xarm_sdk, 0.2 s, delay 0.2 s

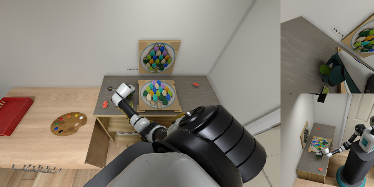R 520 -323 33, 0 0 -100, 67 -74 0, 18, tips 15 24 124, 15 70 125, 6 43 69, -10 40 62, -21 39 56. Base. Head -40 52. Camera 49 -52 746, 47 -40 -79, -64 -77 0
arm.set_servo_cartesian([519.8, -323.1, 32.9, -179.8, 0.1, 42.1])
arm.set_gripper_position(158)
arm.move_thumb(15.1, 23.8, 124.1)
arm.move_index(15.5, 69.8, 125.5)
arm.move_middle(6.2, 43.4, 69.4)
arm.move_ring(-9.8, 40.1, 61.9)
arm.move_little(-20.8, 39.2, 56.2)
base.move(0.0, 0.0, 0.0)
head.move(-40.1, 51.9)

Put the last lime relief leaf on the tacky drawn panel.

arm.set_servo_cartesian([490.1, -343.4, 78.5, -179.8, 0.0, 62.0])
arm.set_gripper_position(19)
arm.move_thumb(15.3, 28.3, 123.4)
arm.move_index(15.9, 66.0, 124.7)
arm.move_middle(6.2, 43.3, 68.2)
arm.move_ring(-9.8, 40.7, 60.7)
arm.move_little(-20.9, 39.7, 54.8)
head.move(-40.0, 51.9)
